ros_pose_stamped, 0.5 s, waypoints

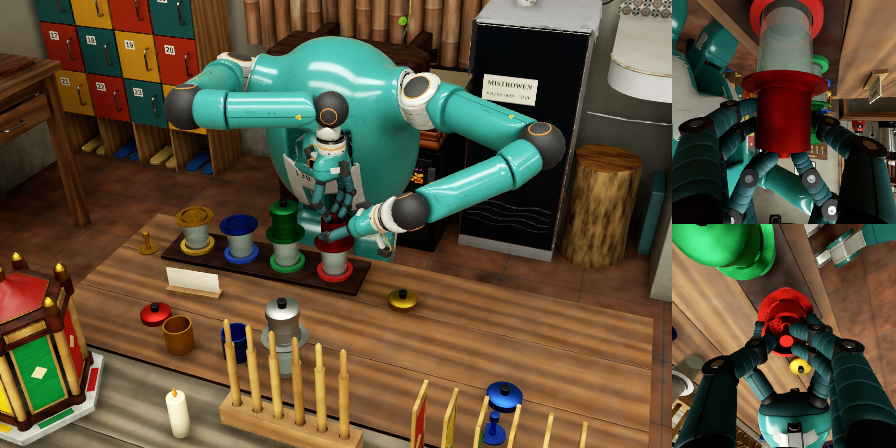R 371 108 929, 1 0 -100, -88 48 -1, 12, tips 0 -15 146, 12 14 147, -12 15 147. L 371 112 886, -35 -77 -54, 91 -42 1, 49, tips 0 33 145, 12 -33 146, -12 -32 147. Base. Camera 1580 525 1723, -80 -27 -54, -31 95 -2
right_pose: {position: {x: 0.3713, y: 0.1076, z: 0.9287}, orientation: {x: -0.512, y: 0.859, z: -0.004, w: 0.006}}
right_gripper: {position: 0.0123}
right_thumb: {thumb_x: 0.0000, thumb_y: -0.0152, thumb_z: 0.1456}
right_index: {index_x: 0.0115, index_y: 0.0137, index_z: 0.1471}
right_middle: {middle_x: -0.0115, middle_y: 0.0148, middle_z: 0.1469}
left_pose: {position: {x: 0.3712, y: 0.1121, z: 0.8861}, orientation: {x: 0.741, y: 0.467, z: -0.403, w: 0.263}}
left_gripper: {position: 0.0485}
left_thumb: {thumb_x: 0.0000, thumb_y: 0.0331, thumb_z: 0.1451}
left_index: {index_x: 0.0115, index_y: -0.0330, index_z: 0.1463}
left_middle: {middle_x: -0.0115, middle_y: -0.0321, middle_z: 0.1466}
base: {forward: 0.0000, left: 0.0000, turn_left: 0.000}

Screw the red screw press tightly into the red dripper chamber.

right_pose: {position: {x: 0.3737, y: 0.1066, z: 0.9242}, orientation: {x: -0.504, y: 0.864, z: -0.003, w: 0.006}}
right_gripper: {position: 0.0000}
right_thumb: {thumb_x: 0.0000, thumb_y: -0.0020, thumb_z: 0.1409}
right_index: {index_x: 0.0115, index_y: 0.0015, index_z: 0.1427}
right_middle: {middle_x: -0.0115, middle_y: 0.0037, middle_z: 0.1434}
left_pose: {position: {x: 0.3712, y: 0.1121, z: 0.8853}, orientation: {x: 0.742, y: 0.466, z: -0.403, w: 0.264}}
left_gripper: {position: 0.0338}
left_thumb: {thumb_x: 0.0000, thumb_y: 0.0030, thumb_z: 0.1345}
left_index: {index_x: 0.0115, index_y: -0.0081, index_z: 0.1394}
left_middle: {middle_x: -0.0115, middle_y: -0.0072, middle_z: 0.1397}
